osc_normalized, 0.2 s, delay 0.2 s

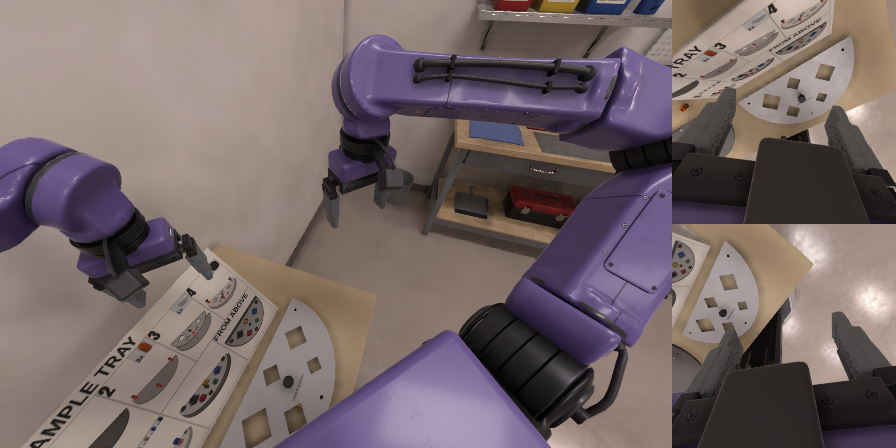R 367 -215 433, 0 0 -100, 0 -100 0, 94. L 406 122 380, 0 0 -100, 0 -100 0, 94. Base. Camera 119 -37 734, 58 -31 -75, -47 -88 0

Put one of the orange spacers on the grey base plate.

[0.014, -0.075, -0.032, 0.000, 0.002, -0.035, -1.00, 0.058, 0.047, -0.026, 0.000, 0.000, 0.168, -1.00, 0.000, 0.000, 0.000]
